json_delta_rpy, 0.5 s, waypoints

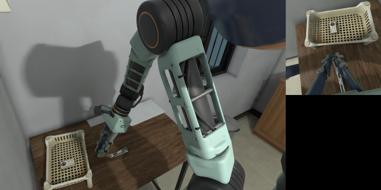R 414 121 74, 0 45 -89, 100 -2 -1, 16. Camera -59 298 678, 67 -50 -56, -55 -83 8

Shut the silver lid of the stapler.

{"arm": {"position": {"x": 0.7, "y": -42.5, "z": 12.0}, "rotation": {"roll": 33.2, "pitch": -0.6, "yaw": -0.3}, "grip": 0.07}}
